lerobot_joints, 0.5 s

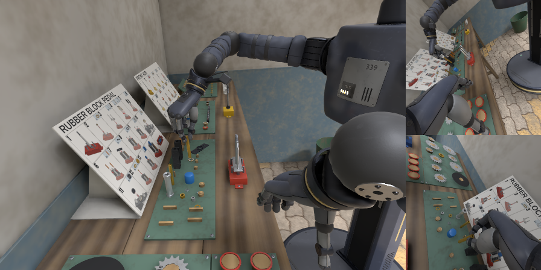R joints 102 47 -103 106 72 -54 43, 578 -151 140, 1 0 -100, 92 40 1, 0, tips 16 37 125, 16 57 126, 6 44 66, -10 41 59, -22 41 53. L joints 52 48 -29 92 99 -102 -59, 496 265 140, 1 0 -100, 11 99 0, 96, tips 15 12 123, 21 -106 124, 4 -106 125, -13 -107 122, -28 -104 102. Torso joints 642. Base. Camera 708 494 447, -24 -87 -42, -95 30 -7
{"right_j1.pos": 101.9, "right_j2.pos": 47.3, "right_j3.pos": -103.3, "right_j4.pos": 105.9, "right_j5.pos": 71.7, "right_j6.pos": -54.0, "right_j7.pos": 43.0, "right_grip.pos": 0, "right_thumb_x.pos": 15.8, "right_thumb_y.pos": 37.1, "right_thumb_z.pos": 124.7, "right_index_x.pos": 16.3, "right_index_y.pos": 57.0, "right_index_z.pos": 126.0, "right_middle_x.pos": 6.3, "right_middle_y.pos": 44.1, "right_middle_z.pos": 65.7, "right_ring_x.pos": -10.5, "right_ring_y.pos": 41.5, "right_ring_z.pos": 58.8, "right_little_x.pos": -21.8, "right_little_y.pos": 40.6, "right_little_z.pos": 53.0, "left_j1.pos": 52.0, "left_j2.pos": 48.0, "left_j3.pos": -29.5, "left_j4.pos": 92.3, "left_j5.pos": 99.1, "left_j6.pos": -102.4, "left_j7.pos": -59.3, "left_grip.pos": 100, "left_thumb_x.pos": 15.0, "left_thumb_y.pos": 12.0, "left_thumb_z.pos": 123.1, "left_index_x.pos": 21.1, "left_index_y.pos": -105.7, "left_index_z.pos": 124.2, "left_middle_x.pos": 4.0, "left_middle_y.pos": -106.2, "left_middle_z.pos": 125.3, "left_ring_x.pos": -12.6, "left_ring_y.pos": -106.9, "left_ring_z.pos": 121.5, "left_little_x.pos": -28.2, "left_little_y.pos": -104.4, "left_little_z.pos": 102.2, "t1.pos": 642.0, "forward.pos": 0.0, "left.pos": 0.0, "turn_left.pos": 0.0}

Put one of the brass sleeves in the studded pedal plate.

{"right_j1.pos": 111.5, "right_j2.pos": 52.3, "right_j3.pos": -100.7, "right_j4.pos": 126.4, "right_j5.pos": 73.4, "right_j6.pos": -66.1, "right_j7.pos": 58.7, "right_grip.pos": 0, "right_thumb_x.pos": 16.2, "right_thumb_y.pos": 45.2, "right_thumb_z.pos": 122.6, "right_index_x.pos": 17.4, "right_index_y.pos": 49.2, "right_index_z.pos": 123.6, "right_middle_x.pos": 6.3, "right_middle_y.pos": 44.0, "right_middle_z.pos": 65.9, "right_ring_x.pos": -10.6, "right_ring_y.pos": 41.7, "right_ring_z.pos": 58.6, "right_little_x.pos": -21.4, "right_little_y.pos": 40.6, "right_little_z.pos": 53.2, "left_j1.pos": 52.1, "left_j2.pos": 48.0, "left_j3.pos": -29.5, "left_j4.pos": 92.4, "left_j5.pos": 99.1, "left_j6.pos": -102.4, "left_j7.pos": -59.2, "left_grip.pos": 100, "left_thumb_x.pos": 15.0, "left_thumb_y.pos": 12.0, "left_thumb_z.pos": 123.1, "left_index_x.pos": 21.1, "left_index_y.pos": -105.7, "left_index_z.pos": 124.2, "left_middle_x.pos": 4.0, "left_middle_y.pos": -106.2, "left_middle_z.pos": 125.3, "left_ring_x.pos": -12.6, "left_ring_y.pos": -106.9, "left_ring_z.pos": 121.5, "left_little_x.pos": -28.2, "left_little_y.pos": -104.4, "left_little_z.pos": 102.2, "t1.pos": 641.4, "forward.pos": 0.0, "left.pos": 0.0, "turn_left.pos": 0.0}
